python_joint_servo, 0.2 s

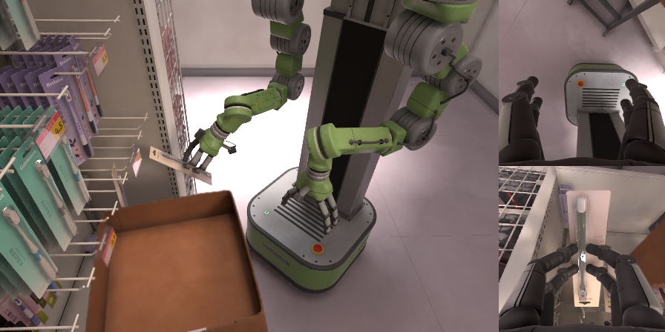R joints -9 -36 18 124 123 96 106, 386 -268 595, 48 -39 -79, 63 78 -1, 10, tips 19 -12 146, 18 13 146, -18 13 146, -18 -13 146. L joints -21 -57 61 102 129 135 -120, 277 123 591, 0 0 -100, 0 -100 0, 126, tips 18 74 147, 18 -74 147, -18 -74 147, -18 74 147. Torso joints 462. Camera 841 398 1320, -54 -49 -68, -68 73 2
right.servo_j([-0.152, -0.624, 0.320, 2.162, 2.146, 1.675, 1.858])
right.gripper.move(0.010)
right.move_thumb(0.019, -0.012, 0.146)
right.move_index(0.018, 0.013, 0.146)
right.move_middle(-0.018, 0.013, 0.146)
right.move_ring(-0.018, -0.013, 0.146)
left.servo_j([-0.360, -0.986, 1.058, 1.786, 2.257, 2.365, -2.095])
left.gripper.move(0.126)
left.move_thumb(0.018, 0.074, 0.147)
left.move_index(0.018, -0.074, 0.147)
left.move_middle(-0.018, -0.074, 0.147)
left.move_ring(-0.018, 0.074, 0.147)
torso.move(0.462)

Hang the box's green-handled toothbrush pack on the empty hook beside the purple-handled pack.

right.servo_j([-0.179, -0.600, 0.218, 2.107, 2.093, 1.414, 2.096])
right.gripper.move(0.000)
right.move_thumb(0.019, -0.004, 0.143)
right.move_index(0.018, 0.002, 0.141)
right.move_middle(-0.018, 0.000, 0.141)
right.move_ring(-0.018, 0.000, 0.141)
